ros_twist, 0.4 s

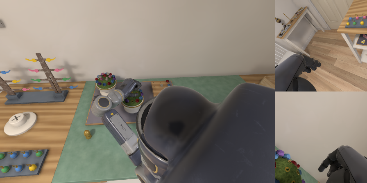R 331 -518 168, -33 -66 -68, 21 -75 63, 17, tips 15 24 124, 15 69 126, 7 44 74, -9 40 66, -22 39 59. L 422 443 294, 0 0 -100, -100 0 0, 96, tips 15 12 123, 21 -106 124, 4 -106 125, -13 -107 122, -28 -104 102. Base. Head -60 43. Camera 73 -71 638, 36 -63 -68, -87 -50 0

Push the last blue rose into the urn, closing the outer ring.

right_twist: {linear: {x: -0.075, y: -0.212, z: 0.002}, angular: {x: 0.49, y: -0.06, z: -0.18}}
right_gripper: {position: 0.017}
right_thumb: {thumb_x: 0.000, thumb_y: 0.000, thumb_z: 0.000}
right_index: {index_x: 0.000, index_y: 0.000, index_z: 0.000}
right_middle: {middle_x: 0.000, middle_y: 0.000, middle_z: 0.000}
right_ring: {ring_x: 0.000, ring_y: 0.000, ring_z: 0.000}
right_little: {little_x: 0.000, little_y: 0.000, little_z: 0.000}
left_twist: {linear: {x: 0.000, y: -0.001, z: 0.000}, angular: {x: 0.00, y: 0.00, z: 0.00}}
left_gripper: {position: 0.096}
left_thumb: {thumb_x: 0.000, thumb_y: 0.000, thumb_z: 0.000}
left_index: {index_x: 0.000, index_y: 0.000, index_z: 0.000}
left_middle: {middle_x: 0.000, middle_y: 0.000, middle_z: 0.000}
left_ring: {ring_x: 0.000, ring_y: 0.000, ring_z: 0.000}
left_little: {little_x: 0.000, little_y: 0.000, little_z: 0.000}
cmd_vel: {linear: {x: 0.000, y: 0.000}, angular: {z: 0.000}}
head: {pan: 0.00, tilt: 0.00}
